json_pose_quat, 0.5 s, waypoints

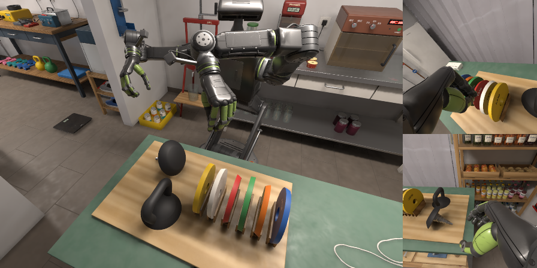R 477 -190 238, 5 60 -80, 100 -4 3, 46, tips 15 16 124, 21 78 125, 4 77 125, -12 78 122, -27 81 109. L 573 191 285, 23 9 -97, -48 -85 -20, 0, tips 12 -44 122, 22 -49 125, 4 -52 126, -12 -51 121, -27 -53 109. Base. Camera 941 396 637, -62 -41 -67, -54 84 -1
{"right": {"position": [0.477, -0.190, 0.238], "rotation": [0.208, -0.681, -0.661, -0.237], "gripper": 0.046, "thumb": [0.015, 0.016, 0.124], "index": [0.021, 0.078, 0.125], "middle": [0.004, 0.077, 0.125], "ring": [-0.012, 0.078, 0.122], "little": [-0.027, 0.081, 0.109]}, "left": {"position": [0.573, 0.191, 0.285], "rotation": [0.076, -0.957, 0.261, -0.101], "gripper": 0.000, "thumb": [0.012, -0.044, 0.122], "index": [0.022, -0.049, 0.125], "middle": [0.004, -0.052, 0.126], "ring": [-0.012, -0.051, 0.121], "little": [-0.027, -0.053, 0.109]}, "base": [0.000, 0.000, 0.000]}

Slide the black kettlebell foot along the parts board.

{"right": {"position": [0.559, -0.095, 0.196], "rotation": [0.120, -0.670, -0.723, -0.118], "gripper": 0.047}, "left": {"position": [0.565, 0.273, 0.279], "rotation": [0.082, -0.988, -0.045, -0.122], "thumb": [0.013, -0.044, 0.122], "index": [0.023, -0.050, 0.126], "middle": [0.004, -0.049, 0.125], "little": [-0.028, -0.053, 0.109]}}
